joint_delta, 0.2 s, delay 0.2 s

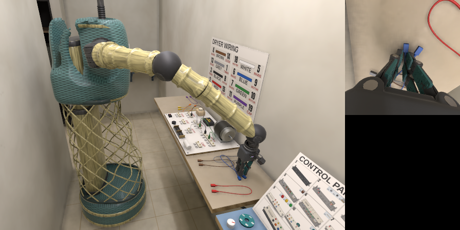R joints 100 46 32 61 136 56 65, 825 -589 878, -5 14 -99, -95 -31 0, 11. Torso joints 797. Base. Camera 442 -1426 1589, 3 89 -45, 100 -2 3

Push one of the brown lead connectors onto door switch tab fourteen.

R492499505492504501492497 B500500500
